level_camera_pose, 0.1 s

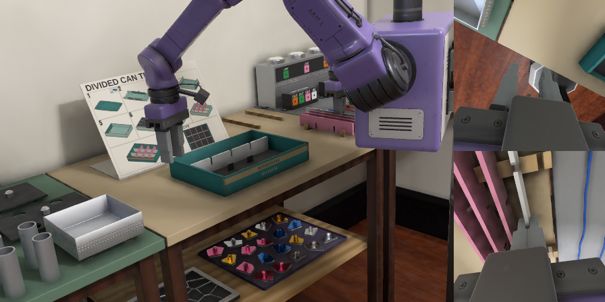R 338 494 1727, 0 100 0, 75 0 66, 4. L -155 371 1105, 0 100 0, 50 0 86, 32. Base. Camera 1335, -3 32 95, 100 9 0
R585623682500600500575500566004 L461593526500600500550500586032 B500500500

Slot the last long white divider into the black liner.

R585621682500600500575500566006
